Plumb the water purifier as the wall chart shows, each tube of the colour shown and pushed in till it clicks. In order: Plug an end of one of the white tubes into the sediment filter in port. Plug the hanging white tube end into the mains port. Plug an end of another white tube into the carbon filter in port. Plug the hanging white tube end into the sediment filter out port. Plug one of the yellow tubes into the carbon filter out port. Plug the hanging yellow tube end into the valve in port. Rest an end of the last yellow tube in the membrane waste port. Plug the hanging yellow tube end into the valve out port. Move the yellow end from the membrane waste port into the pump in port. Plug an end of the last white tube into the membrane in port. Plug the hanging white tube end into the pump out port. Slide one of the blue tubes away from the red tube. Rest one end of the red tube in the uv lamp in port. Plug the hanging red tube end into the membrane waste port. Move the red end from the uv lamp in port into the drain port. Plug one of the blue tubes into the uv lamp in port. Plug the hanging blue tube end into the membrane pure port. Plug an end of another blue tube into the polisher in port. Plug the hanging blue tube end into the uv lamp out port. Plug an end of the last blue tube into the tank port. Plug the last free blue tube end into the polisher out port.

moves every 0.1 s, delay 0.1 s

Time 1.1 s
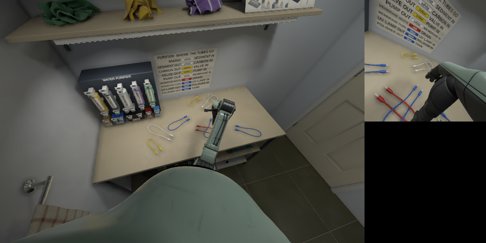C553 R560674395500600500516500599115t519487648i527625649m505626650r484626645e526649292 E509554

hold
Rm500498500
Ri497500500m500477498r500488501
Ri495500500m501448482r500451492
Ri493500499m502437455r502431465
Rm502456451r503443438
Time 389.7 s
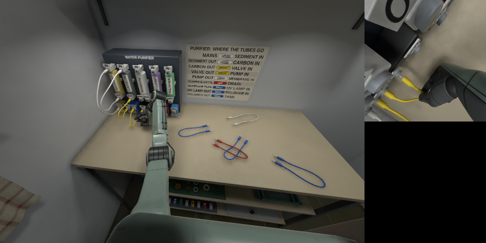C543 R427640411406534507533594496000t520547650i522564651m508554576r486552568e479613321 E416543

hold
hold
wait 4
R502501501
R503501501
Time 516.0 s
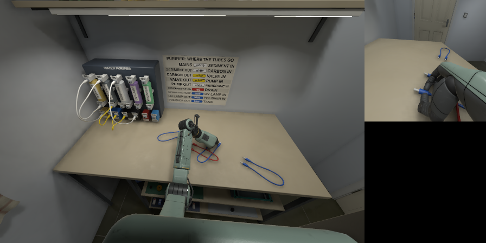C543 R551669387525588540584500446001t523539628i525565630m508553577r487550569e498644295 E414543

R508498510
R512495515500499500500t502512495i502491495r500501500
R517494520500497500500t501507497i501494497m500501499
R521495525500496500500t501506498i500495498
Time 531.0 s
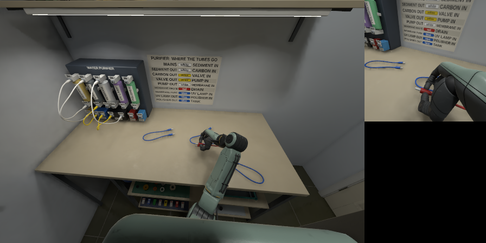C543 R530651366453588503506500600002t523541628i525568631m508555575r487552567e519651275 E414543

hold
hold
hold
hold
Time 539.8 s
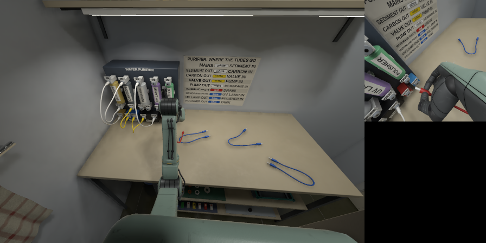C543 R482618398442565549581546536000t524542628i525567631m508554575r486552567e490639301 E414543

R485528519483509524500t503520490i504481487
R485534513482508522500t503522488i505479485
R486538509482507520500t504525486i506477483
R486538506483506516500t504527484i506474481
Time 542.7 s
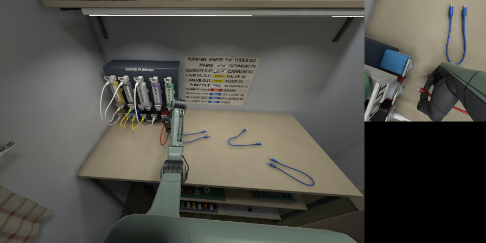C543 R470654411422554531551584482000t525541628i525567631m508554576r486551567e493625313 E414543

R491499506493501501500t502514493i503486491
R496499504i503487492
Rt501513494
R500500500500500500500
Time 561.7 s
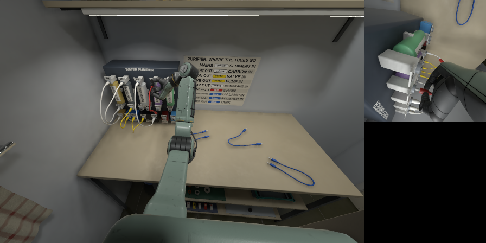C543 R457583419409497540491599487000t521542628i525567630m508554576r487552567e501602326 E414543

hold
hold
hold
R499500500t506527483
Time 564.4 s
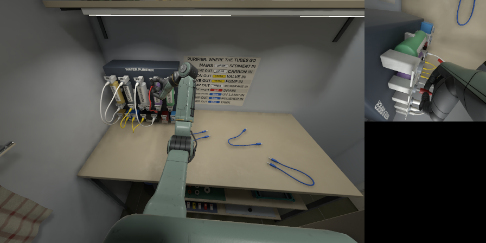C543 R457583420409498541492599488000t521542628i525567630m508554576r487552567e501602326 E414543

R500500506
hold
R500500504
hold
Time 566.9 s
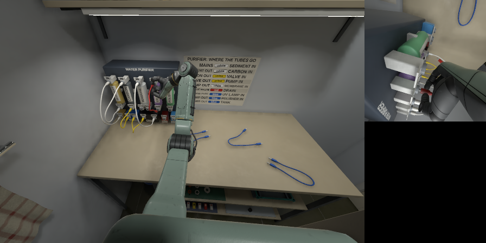C543 R457583421409498541492599488005t522538628i524571631m508554576r487552568e501600326 E414543

Rt501493501m500498509r500499506
Rt500498501i499504500m500500507r500499506
Rt500501500m500501505r500498505
Ri500499500m500501504r500498505
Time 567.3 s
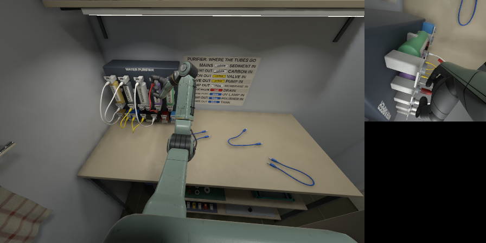C543 R457583421409498541492599488017t522530629i523582631m508552586r487550576e501600326 E414543

Rt500501500r500499503
R501500499
R505500498
R510501495
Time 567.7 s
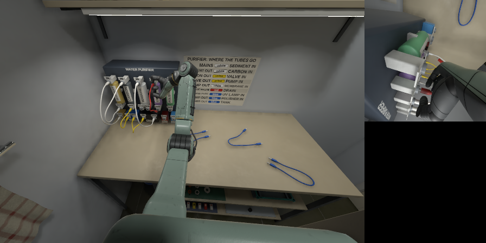C543 R457583421409498541492599488017t522531629i523581631m508553589r487548580e501600326 E414543

R516506486498501502500
R519514476495502503500
R516524466492503505500
R510534460489503507500
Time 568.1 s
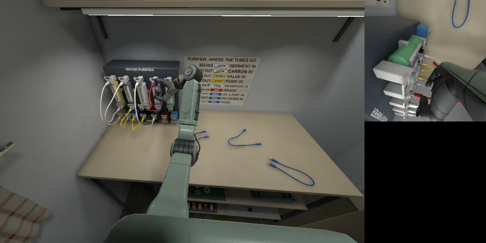C543 R463586415410497543489598484016t522531629i523581631m508553589r487548580e505607323 E414543

R504545464487503510500
R501551472485503512500
R498555483483503513500
R497553492484504513500
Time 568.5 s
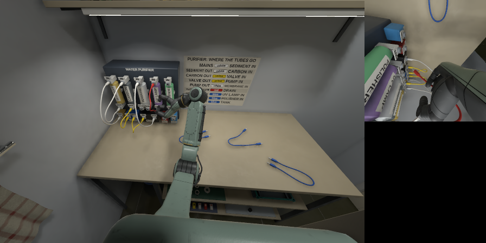C543 R466604401413493549474591467016t522531629i523581631m508553589r487548580e507627310 E414543

R498541498487503510500
R499525500492502506500
R499511500496501502500
hold
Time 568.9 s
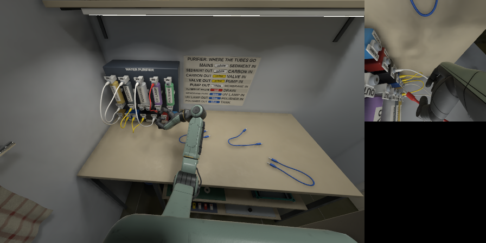C543 R465622399417490555459578452016t522532629i523581631m508553589r487548580e506635303 E414543

R500500499
R500500500500500500500
R500500500
hold
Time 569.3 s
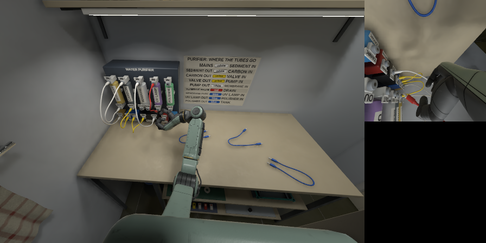C543 R465623399417491555459577452016t522532629i523581631m508553589r487548580e506636302 E414543

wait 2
R502496499
R505492498
R506490498
R505491498
R503494498
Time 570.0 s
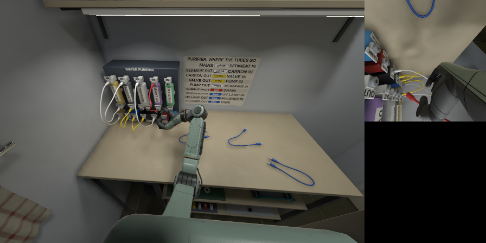C543 R467620398417491555459577452016t522532629i523581631m508553589r487548580e507635303 E414543

hold
hold
hold
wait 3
R497502505501501499500
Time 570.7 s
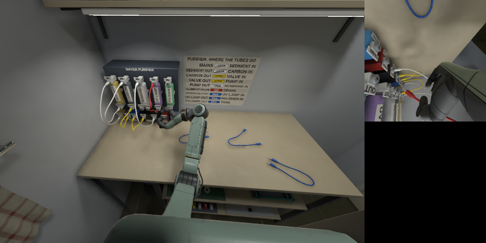C543 R468619398417491555459577452016t522532629i523581631m508553589r487548580e507635303 E414543

R494503511502503498500
R491505518502504497500
R488506522502505497500
R486504520502505497500
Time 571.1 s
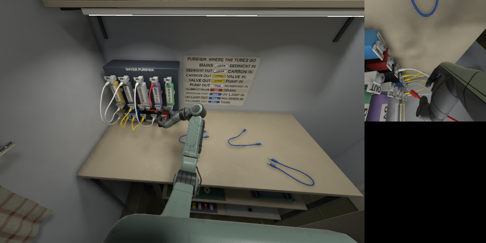C543 R465620403419492558460579455016t522532629i523581631m508553589r487548580e506634304 E414543

R486501514
R489499508501502499500
R492498504
hold
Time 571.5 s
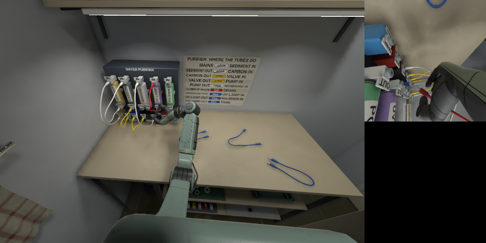C543 R460621410421492561460582459016t522532629i523581631m508553589r487548580e502632307 E414543

R499499501
hold
hold
Rt500501500i500498500
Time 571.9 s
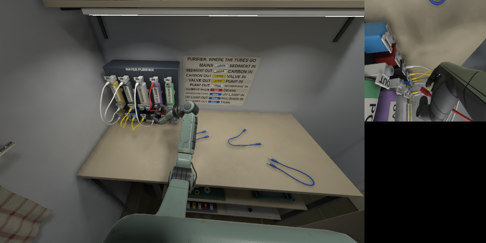C543 R459621410422492562460582459016t522532629i523581631m508553589r487548580e502632307 E414543

Rt500504500i501495500
Rt500504500i501495500
Rt500504500i501495500
Ri500495500
Rt500502500i500495500
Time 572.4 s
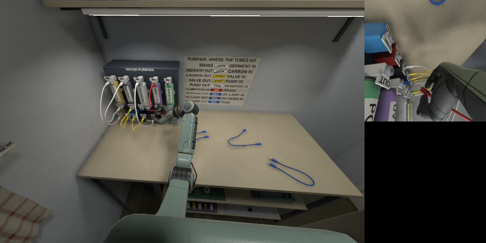C543 R459621410422492562460582459010t522535629i524576631m508553589r487548580e502632307 E414543

Rt500502500i501495500
Rt500503500i501495500
Rt500503500i501495500
Rt500503498i500496498
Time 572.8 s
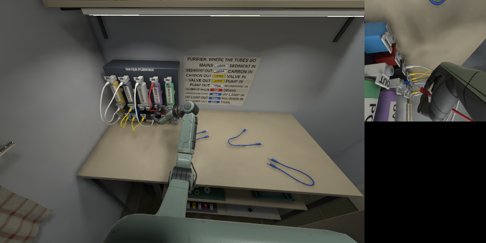C543 R459621410422492562460582459004t522538629i525570631m508553589r487548580e502632307 E414543

Rt502514492i503487491m500500497r500500497
Rt503524485i505478484m500499496r500500496
Rt504526484i504477483m500500496
Rt505526486i503476484m500500496r500500497
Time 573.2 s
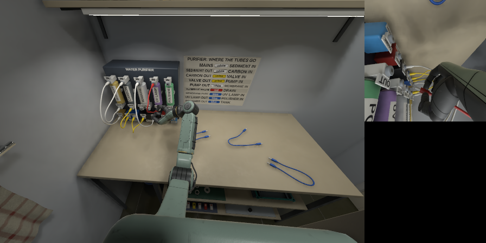C543 R459621410422492562460582459000t522541627i527567629m508552587r487548577e502632307 E414543

Rm500500496r500500497
Rm500500496r500500497
Ri505476483m500500496r500501497
Rm500500496r500501497
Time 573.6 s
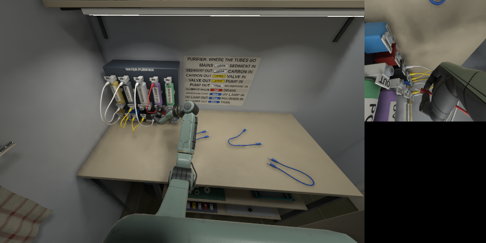C543 R459621410422492562460582459000t520542627i525566630m508552582r487548573e502632307 E414543

hold
Rm500501497r500501497
hold
hold
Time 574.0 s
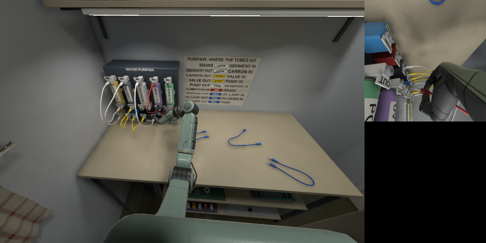C543 R459621410422492562460582459000t520542627i525566630m508553577r487550570e502632307 E414543

R493502501503499499500m500501499r500502499
R483504502506497497500
R470507504511495494500
R459510505516493492500
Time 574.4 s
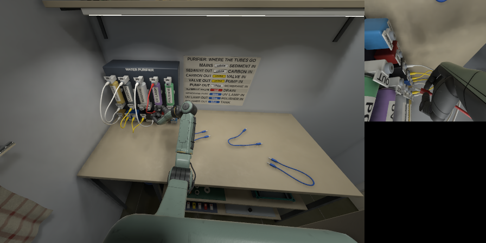C543 R454622411419491559464586463000t520542627i525566630m508554576r487552568e498632307 E414543

R452515505519493491500
R451517505520493490500
R459516505517494491500
R469513506513495493500t506527484i506474482
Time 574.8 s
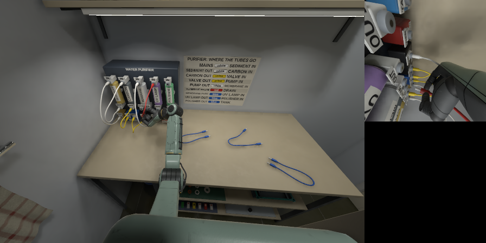C543 R435627413413488547478596483000t521542627i525566630m508554576r487552568e490633306 E414543

R482509506508497496500
R493504506504499499500
R498501504
hold
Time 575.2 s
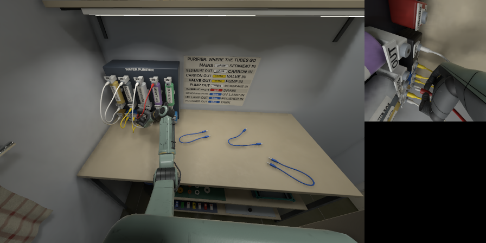C543 R426631415409488541484599495000t521542627i525566630m508554576r487552568e485632307 E414543

hold
hold
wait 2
R501500505500502496500
R502500510499504493500
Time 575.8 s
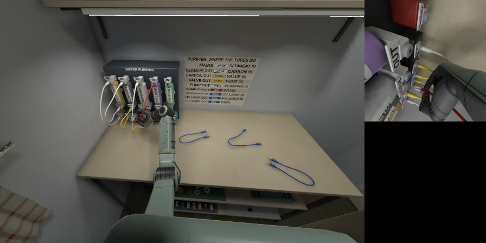C543 R426631416410489541485599495000t521542628i525566630m508554576r487552568e485632307 E414543

R502500511499504495500
R502501510499503497500
R501500508500502498500
R500499505
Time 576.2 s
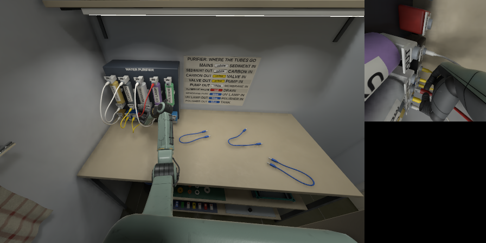C543 R427632421411496545492599494000t520542628i525566630m508554576r487552568e484629310 E414543

R500500503
R500500501
hold
hold
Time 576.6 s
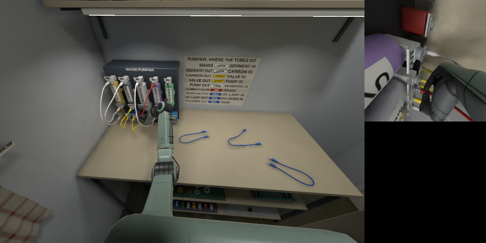C543 R427632422411496546492600494000t520542628i525566630m508554576r487552568e484628311 E414543

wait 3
R500500500500501500500
R501500499
R501500501499501501500
R501500503
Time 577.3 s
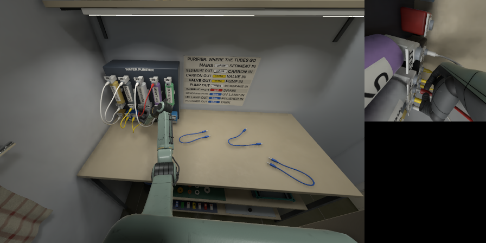C543 R428632422412496547492600494000t520542628i525566630m508554576r487552568e484628311 E414543

R502500505
R502499507
R502498510
R501498513
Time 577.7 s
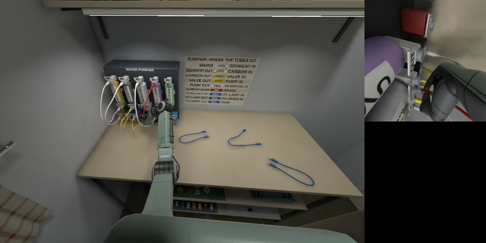C543 R428631424412496547491599493000t520542628i525566630m508554576r487552568e484626313 E414543

R501497514
R502496517
R502494516
R501492512
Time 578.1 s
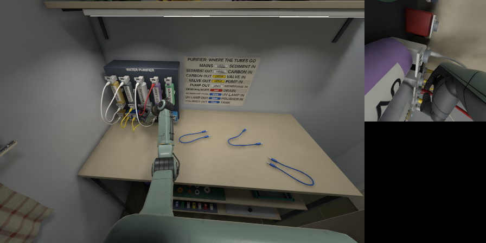C543 R428631427412496547491599492000t518542627i525567630m508554576r487552568e484623316 E414543

R501492511
R502492511
hold
hold
R500495507
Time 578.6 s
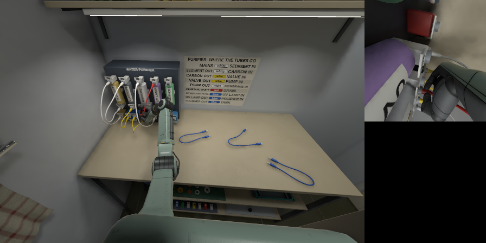C543 R429631427412497547491599491000t517543626i525567630m508554576r487552568e485623316 E414543

R500497503
R499499499
R499501496502500499500
R499502496
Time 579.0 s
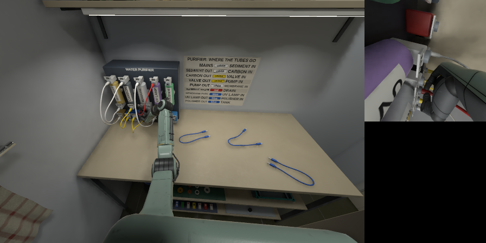C543 R428631425412496548491599493000t518543627i525567631m508554576r487552568e484625314 E414543

hold
R499501497
hold
R498501497
hold
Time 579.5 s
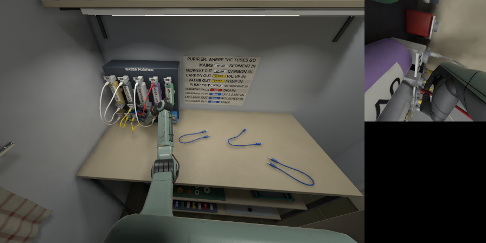C543 R428632425412496548492600494000t519542628i525566631m508554576r487552568e484625313 E414543

hold
R499501497
hold
R499501497t506528483
hold
R500499499
hold
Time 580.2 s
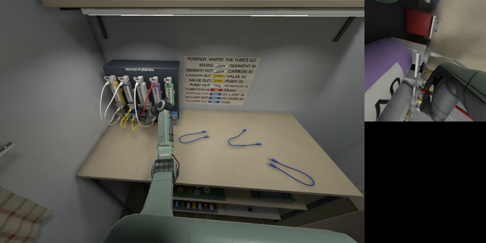C543 R428632425412496547492600494000t519542628i525566631m508554576r487552568e484625313 E414543

hold
hold
R500499499
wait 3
R500499499500500500500
hold
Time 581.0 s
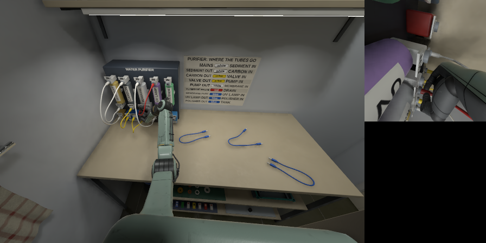C543 R428631425412496547492599493000t518542628i525567631m508554576r487552568e484625313 E414543

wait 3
R500500499t504516492i504484491
R499501497t500502499i500498499
Rt500499500i501500500
R498501497i500500499
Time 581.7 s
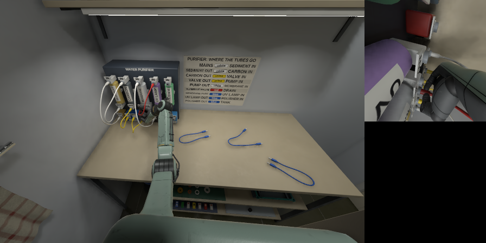C543 R428632425412496547492599493001t518541628i524567632m508554576r487552568e484625313 E414543

Rt500500499i500500499
Rt500500499i500501499
Rt499497499i499504500
Rt501493502i498511500m500499506r500498505
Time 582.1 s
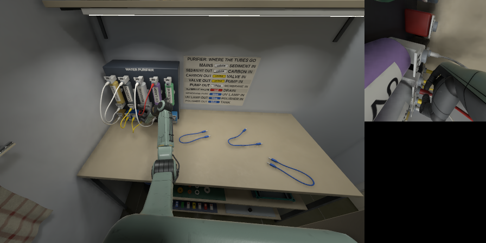C543 R428632425412496547492599494004t519539628i525569631m508554576r487552568e484626313 E414543

Rt503489501i498512500m500498509r500497508
Rm500498509r500497508
Rt503498500m500500507r500499506
Rt501503500m500500505r500500505
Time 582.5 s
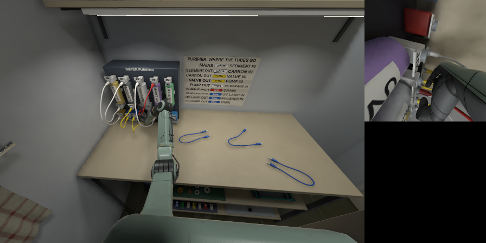C543 R428632424412496547492599493020t521528629i523581631m508552585r487549576e484626313 E414543

Rr500500505
Rr500500504
R502500500r500500503
R506500498
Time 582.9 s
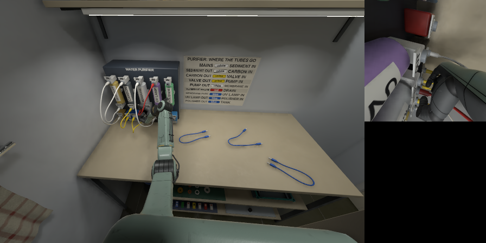C543 R428632424412496547492599493017t522531629i523582631m508552589r487548581e484626313 E414543

R512497495501500500500
R520491492502499501500r500500499
R528481490503498501500i500499500r500500498
R534469490504497501500
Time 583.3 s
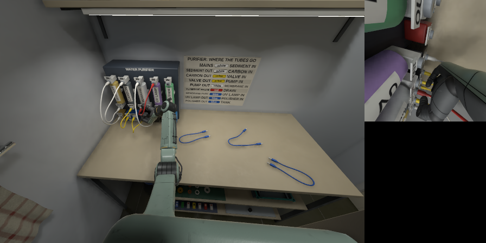C543 R435629422412495547492600495016t522532629i523582631m508552589r487548581e487628311 E414543

R536460492506496501500
R536456495507496501500
R536453497508497501500
R534452497508497501500
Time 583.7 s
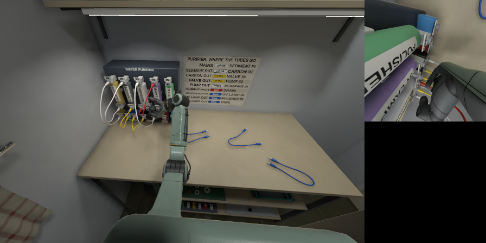C543 R451611418410490542491599504016t522532629i523581631m508552589r487548580e496626312 E414543

R531452494509497501500
R526454489510497501500
R519459488509497500500
R512471490507498500500
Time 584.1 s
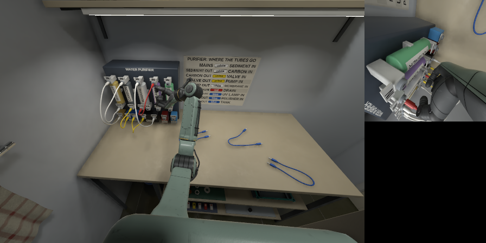C543 R464589414408484536490598518016t522532629i523581631m508552589r487548580e505619316 E414543

R506483494
R502494497
R500498499501499500500
hold
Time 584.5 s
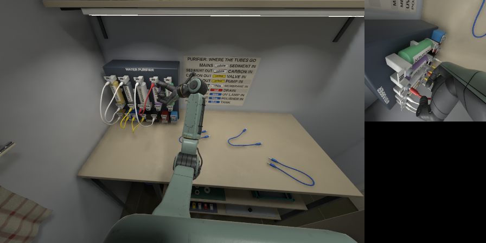C543 R466584412408482534489597521016t522532629i523581631m508552589r487548580e507619316 E414543

hold
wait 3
R497500504
R494499509
R491498515
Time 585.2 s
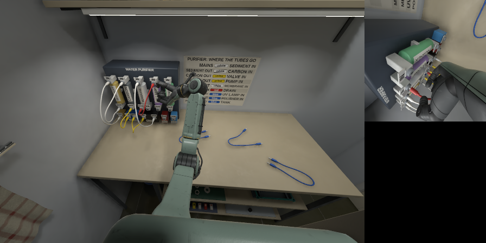C543 R465584413408482534489597522016t522532629i523581631m508552589r487548580e507618317 E414543

R488498518
R486498514
R485498508
R489498504
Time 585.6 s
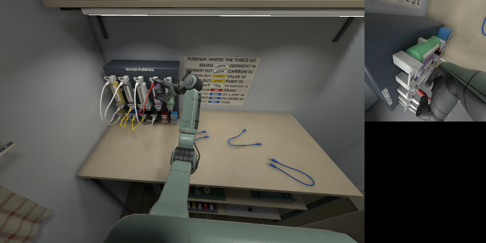C543 R460583419407482533489597522016t522532629i523581631m508552589r487548580e504613320 E414543

R493499501
R496499500
hold
hold
